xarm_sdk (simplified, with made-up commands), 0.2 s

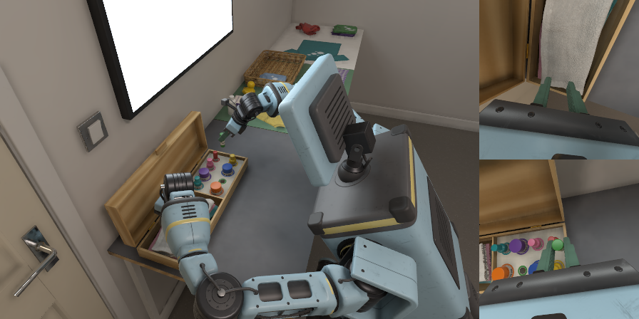R 660 -258 136, 58 5 -81, 7 -100 -1, 18. L 625 208 116, 24 0 -97, -97 -1 -24, 31. Base. Camera 205 697 899, 28 -71 -64, -93 -36 -2
right.set_servo_cartesian([659.6, -258.2, 136.0, -179.4, -35.9, 3.8])
right.set_gripper_position(141)
left.set_servo_cartesian([624.7, 208.2, 115.7, -165.8, -0.2, -89.3])
left.set_gripper_position(238)
base.move(0.0, 0.0, 0.0)

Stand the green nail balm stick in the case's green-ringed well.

right.set_servo_cartesian([636.8, -213.5, 136.0, -179.4, -35.9, 2.3])
right.set_gripper_position(114)
left.set_servo_cartesian([624.8, 208.4, 115.9, -165.8, -0.2, -89.3])
